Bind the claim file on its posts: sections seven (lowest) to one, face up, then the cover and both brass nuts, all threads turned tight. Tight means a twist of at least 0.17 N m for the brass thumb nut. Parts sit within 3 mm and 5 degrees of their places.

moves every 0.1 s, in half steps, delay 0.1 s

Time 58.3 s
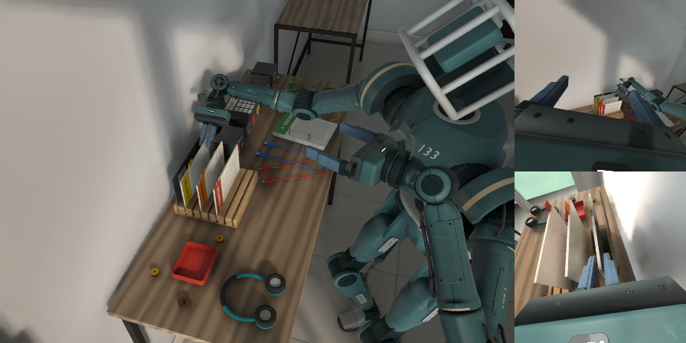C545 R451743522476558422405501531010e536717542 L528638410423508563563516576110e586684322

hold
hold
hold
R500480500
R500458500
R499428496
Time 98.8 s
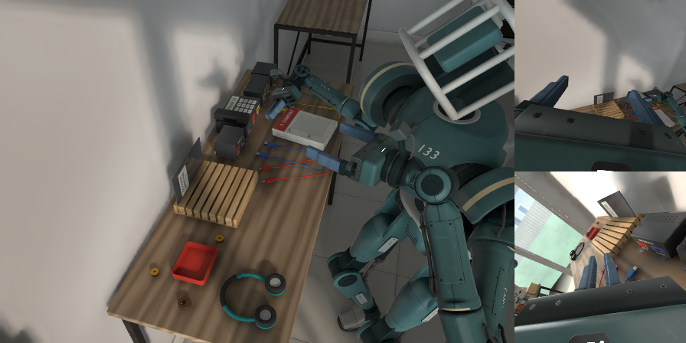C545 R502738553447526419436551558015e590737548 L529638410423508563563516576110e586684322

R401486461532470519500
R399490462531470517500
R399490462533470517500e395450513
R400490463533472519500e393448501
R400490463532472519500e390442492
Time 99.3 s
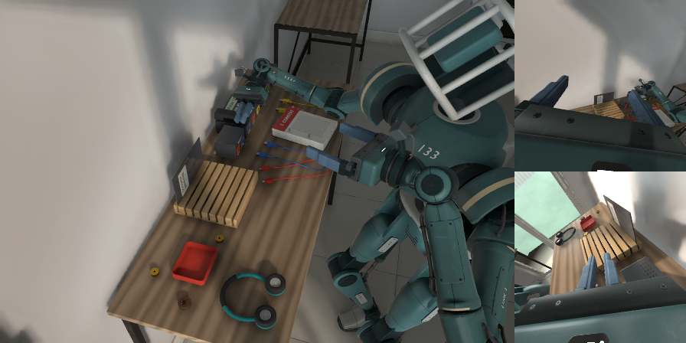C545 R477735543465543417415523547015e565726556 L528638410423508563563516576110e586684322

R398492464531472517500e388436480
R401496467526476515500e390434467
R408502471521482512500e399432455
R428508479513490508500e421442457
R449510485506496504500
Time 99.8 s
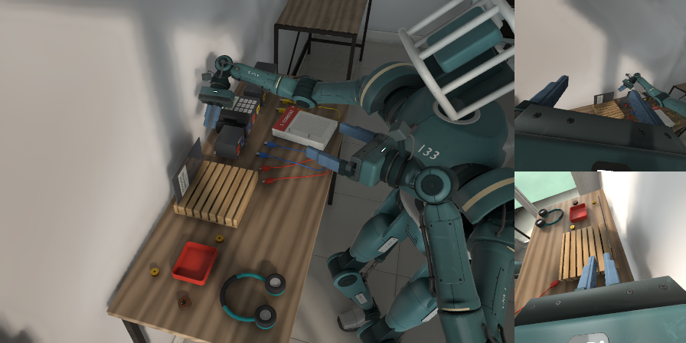C545 R453734535476558422405502530015e536709550 L528638410423508563563516576110e586684322

R470510491
R485506494
R495502497
hold
hold
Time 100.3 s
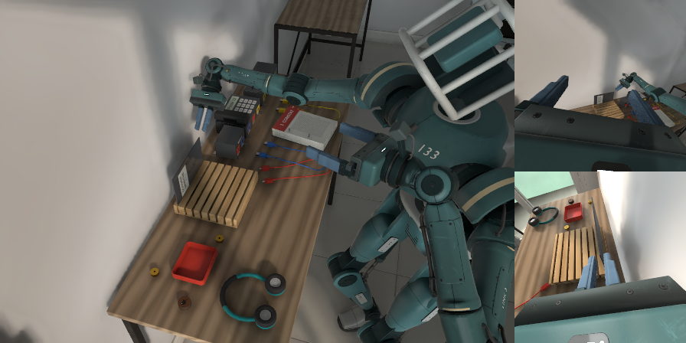C545 R447735534476558422405501530015e528702544 L528638410423508563563516576110e586684322

hold
R496508489
R493518477502500499500
R491526467
R489530461
R490528463
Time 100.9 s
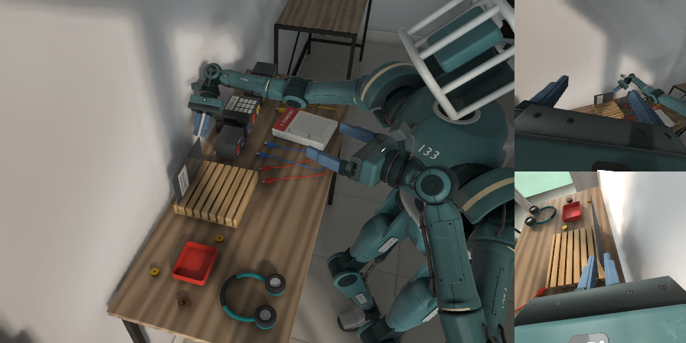C545 R446739529476559423405501530015e528704543 L528638410423508563563516576110e586684322

R491522473
R495512485
hold
R500500500
hold
R501500502499500498485
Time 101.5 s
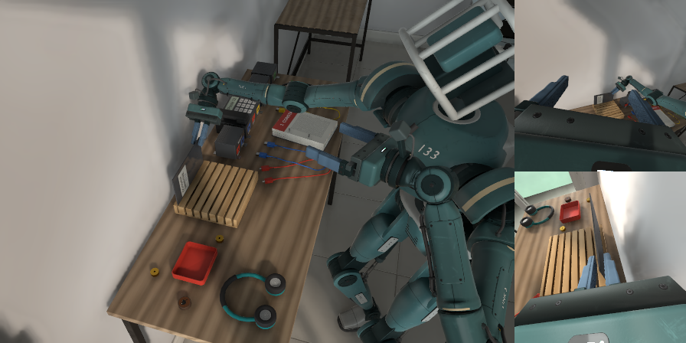C545 R444743524476559423405501530015e527707540 L528638410423508563563516576110e586684322

hold
R500500500500500500500
hold
hold
hold
R500480500
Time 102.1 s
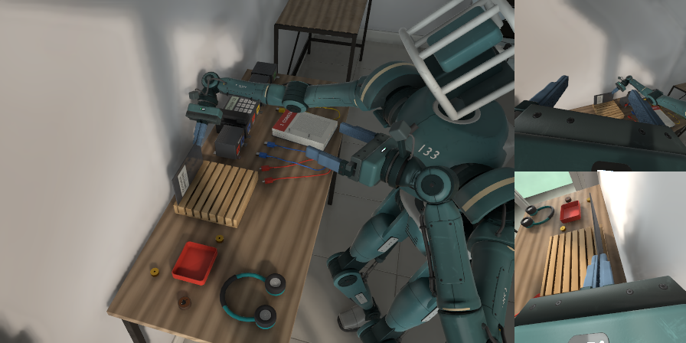C545 R444743524477559423405501530002e527707540 L528638410423508563563516576110e586684322

R501460502
R508444516500502500500
R518442534497504499500
R542452545489516493500
R564464548480528485500e581554554
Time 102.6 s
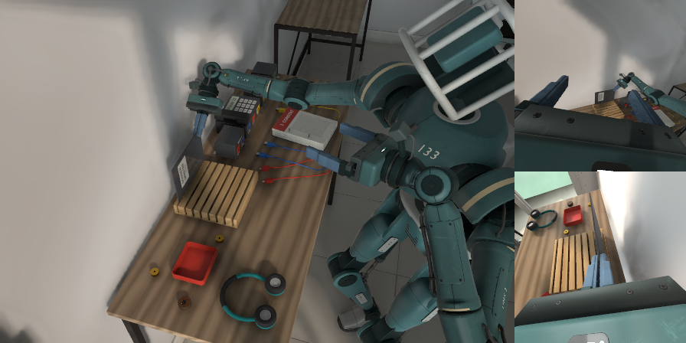C545 R446733527476559423405502531002e529706544 L528638410423508563563516576110e586684322

R580472545475536483500e601566551
R583470540473538482500e607560543
R586470539470540480500e610554533
R591470540470542478500e609554519
R594474543468544479500e608556501
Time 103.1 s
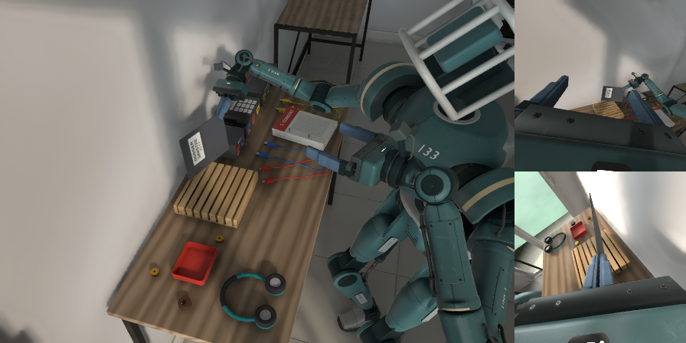C545 R465725539459548423421523556002e554720556 L528638410423508563563516576110e586685322

R597482546466544480500
R598492548467544481500
R600500549465544484500
R600508549466542486500
R600516547465540488500e587542444
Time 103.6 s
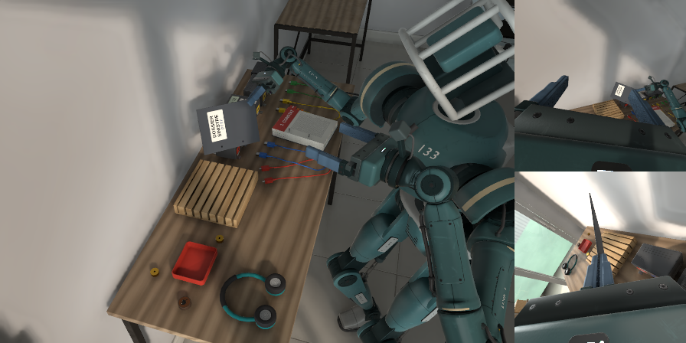C545 R490720551437536432453553571002e582734552 L528638410423508563563516576110e586684322

R597522546465538490500e581538438
R599528545466536492500e576532435
R598534548468536494500e571524435
R598538548468534494500e565518435
R595544547467534496500
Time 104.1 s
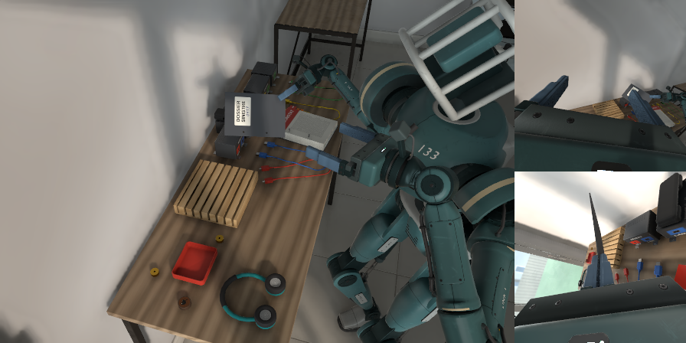C545 R516725563418525448482575563002e603742537 L528638410423508563563516576110e586685322

R595546545467534496500
R595546545470532497500
R595544547470532497500
R595544547470532497500e534498455
R595546545472532497500e527496462
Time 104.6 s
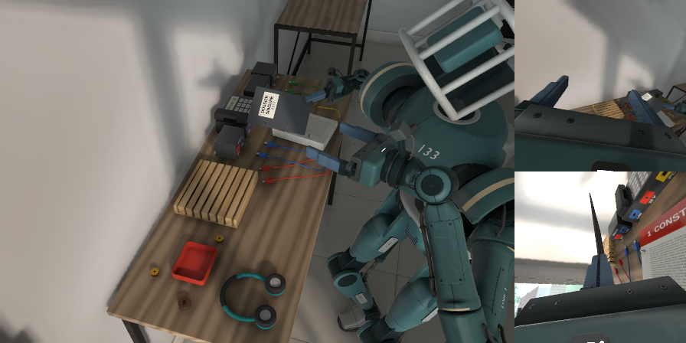C545 R541736575406516469502591542002e617744523 L528638410423508563563516576110e586684322

R588556536476528497500e523496467
R576566528480520498500e518496477
R555562514489512499500
R535552503
R516530499
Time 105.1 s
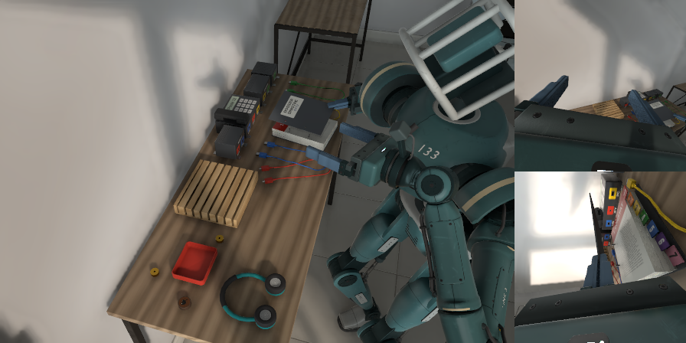C545 R562751583402514487510597522002e623743515 L529638410423508563563516576110e586684322

R506512498
hold
hold
R500504500499498498500
R501510497497496499500
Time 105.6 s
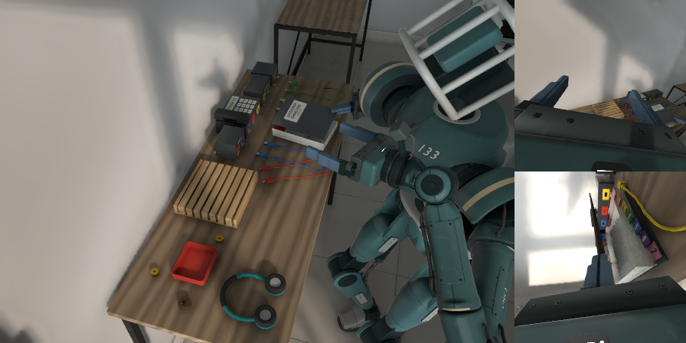C545 R564755583402514487511597523002e623743515 L528638410423508563563516576110e586684322

R501514497
R500514500
R500512500
R500512500
hold
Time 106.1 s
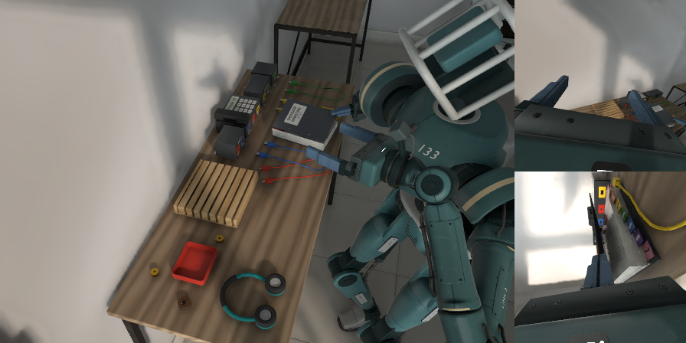C545 R564758583402515485511597522002e623742516 L528638410423508563563516576110e586684322

hold
hold
R500500500500500500518
hold
hold
